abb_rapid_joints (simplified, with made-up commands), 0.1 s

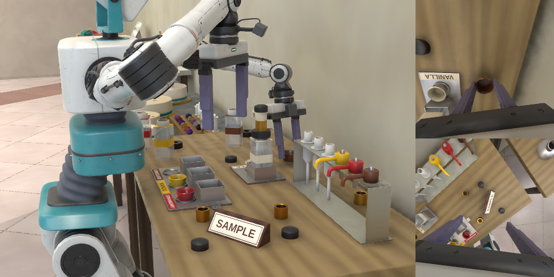R joints 151 78 -116 124 -60 111 -83, 291 -340 1092, 0 0 -100, -74 -67 0, 128. L joints 91 15 -105 51 107 -71 -43, 620 102 854, 5 -17 -98, 97 23 1, 50. Torso joints 340. Base. Camera -25 -1520 1364, 22 94 -25, 97 -23 -3
T_ROB_R: MoveAbsJ [151.2,77.8,-115.7,124.5,-59.5,110.8,-82.6], v10, fine, tool0;
T_ROB_R: g_MoveTo 128.0;
T_ROB_L: MoveAbsJ [90.8,14.8,-105.2,51.4,106.9,-70.8,-42.9], v10, fine, tool0;
T_ROB_L: g_MoveTo 50.2;
Set_torso [340.2];
Set_base [0.0,0.0,0.0];

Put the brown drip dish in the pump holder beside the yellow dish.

T_ROB_R: MoveAbsJ [151.2,77.9,-115.7,124.7,-59.6,110.7,-82.5], v20, fine, tool0;
T_ROB_L: MoveAbsJ [95.0,21.7,-106.5,64.3,108.0,-71.4,-45.4], v600, fine, tool0;
T_ROB_L: g_MoveTo 44.3;
Set_torso [341.5];
Set_base [-0.2,0.0,0.0];
